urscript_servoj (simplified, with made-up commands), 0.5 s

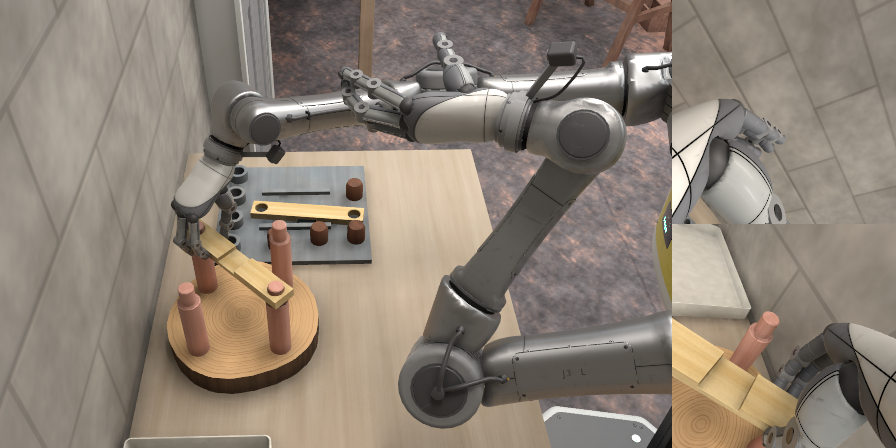R joints 80 18 -48 44 79 -66 -20, 843 -17 193, -3 0 -100, 58 81 -2, 34, tips 14 25 134, 26 74 135, 7 75 135, -11 47 60. L joints 65 16 -18 142 10 -111 142, 551 52 605, 57 -82 11, -81 -53 24, 104, tips 9 10 133, 25 -112 135, 6 -113 135, -11 -113 131. Torso joints 704. Camera 514 772 1024, 11 -72 -69, -99 -15 0
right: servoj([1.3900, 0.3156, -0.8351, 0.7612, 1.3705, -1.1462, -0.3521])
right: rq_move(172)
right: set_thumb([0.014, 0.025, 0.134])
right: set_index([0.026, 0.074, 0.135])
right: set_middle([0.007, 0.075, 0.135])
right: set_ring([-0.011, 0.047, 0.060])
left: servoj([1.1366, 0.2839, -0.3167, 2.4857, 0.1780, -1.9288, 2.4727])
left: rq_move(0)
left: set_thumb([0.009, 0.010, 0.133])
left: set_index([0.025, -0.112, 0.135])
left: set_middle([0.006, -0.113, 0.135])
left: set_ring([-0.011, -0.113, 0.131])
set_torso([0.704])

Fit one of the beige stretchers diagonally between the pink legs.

right: servoj([1.3832, 0.3067, -0.8352, 0.7459, 1.3681, -1.1355, -0.3635])
right: rq_move(208)
right: set_thumb([0.017, 0.060, 0.122])
right: set_index([0.023, 0.055, 0.129])
right: set_middle([0.006, 0.057, 0.129])
right: set_ring([-0.011, 0.046, 0.061])
left: servoj([1.1357, 0.2840, -0.3166, 2.4845, 0.1780, -1.9269, 2.4723])
